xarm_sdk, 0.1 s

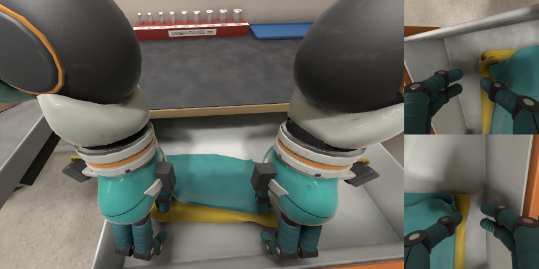R 178 -113 769, -35 -1 -94, -94 1 35, 24, tips 0 -21 146, 12 20 147, -12 20 146. L 192 64 771, -35 0 -94, 92 -22 -34, 24, tips 0 21 146, 12 -20 146, -12 -20 146. Base. Head -4 56. Camera 179 -5 1029, 56 -4 -83, -7 -100 0
right.set_servo_cartesian([177.8, -113.4, 768.6, 159.5, -0.5, -90.2])
right.set_gripper_position(162)
right.move_thumb(0.0, -21.2, 145.7)
right.move_index(11.5, 20.4, 146.9)
right.move_middle(-11.5, 19.6, 146.3)
left.set_servo_cartesian([192.0, 63.6, 770.5, -160.3, 4.5, 78.2])
left.set_gripper_position(162)
left.move_thumb(0.0, 21.0, 145.7)
left.move_index(11.5, -20.0, 146.5)
left.move_middle(-11.5, -20.2, 146.3)
base.move(0.0, 0.0, 0.0)
head.move(-4.1, 56.0)

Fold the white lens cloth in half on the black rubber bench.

right.set_servo_cartesian([177.7, -113.4, 778.6, 159.0, -0.5, -90.2])
right.set_gripper_position(163)
right.move_thumb(0.0, -21.5, 146.1)
right.move_index(11.5, 20.7, 146.4)
right.move_middle(-11.5, 19.5, 146.4)
left.set_servo_cartesian([189.8, 63.7, 779.6, -158.7, 4.2, 80.3])
left.move_thumb(0.0, 21.7, 145.5)
left.move_index(11.5, -20.3, 146.6)
left.move_middle(-11.5, -20.7, 146.3)
base.move(-0.1, 0.0, 0.0)
